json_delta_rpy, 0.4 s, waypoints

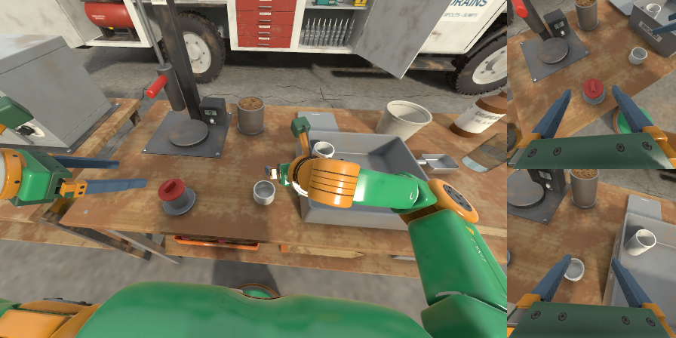R 403 -52 151, 67 12 -73, 20 -98 2, 80. L 309 286 215, 59 -28 -76, -44 -90 -1, 80. Camera 127 8 493, 61 5 -79, 8 -100 0

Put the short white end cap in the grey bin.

{"right": {"position": {"x": -36.3, "y": 35.4, "z": -54.2}, "rotation": {"roll": -0.2, "pitch": 3.0, "yaw": 1.8}}, "left": {"position": {"x": -0.1, "y": 0.3, "z": -0.2}, "rotation": {"roll": -0.1, "pitch": 0.0, "yaw": 0.0}}}
